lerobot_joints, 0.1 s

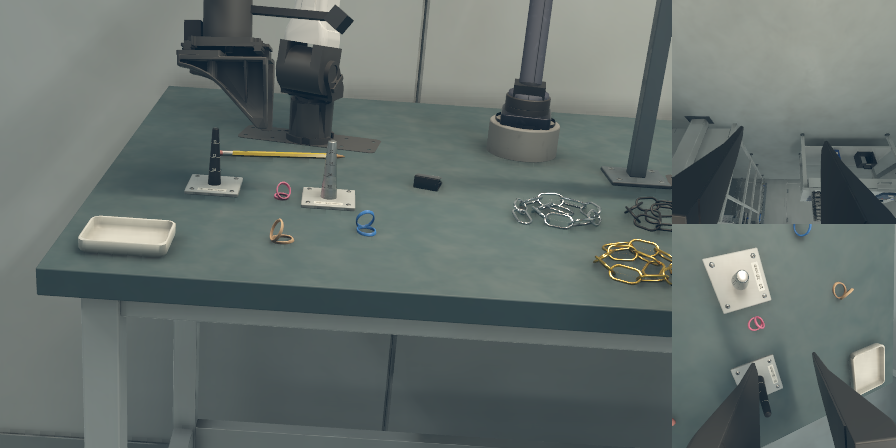R joints -15 -12 124 52 80 68, 331 -300 97, 30 11 -95, 94 13 31, 53. L joints 1 50 36 67 93 -3, 596 298 116, 46 4 -89, 4 100 7, 75. Camera 1444 -16 412, -92 -16 -36, -19 98 7
{"right_j1.pos": -15.2, "right_j2.pos": -12.1, "right_j3.pos": 124.1, "right_j4.pos": 52.5, "right_j5.pos": 79.5, "right_j6.pos": 67.8, "right_grip.pos": 71, "left_j1.pos": 1.4, "left_j2.pos": 50.1, "left_j3.pos": 35.6, "left_j4.pos": 66.8, "left_j5.pos": 93.1, "left_j6.pos": -2.6, "left_grip.pos": 100}

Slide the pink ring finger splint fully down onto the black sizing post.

{"right_j1.pos": -13.8, "right_j2.pos": -10.0, "right_j3.pos": 122.1, "right_j4.pos": 53.6, "right_j5.pos": 80.3, "right_j6.pos": 61.0, "right_grip.pos": 67, "left_j1.pos": 1.4, "left_j2.pos": 50.1, "left_j3.pos": 35.6, "left_j4.pos": 66.8, "left_j5.pos": 93.1, "left_j6.pos": -2.6, "left_grip.pos": 100}
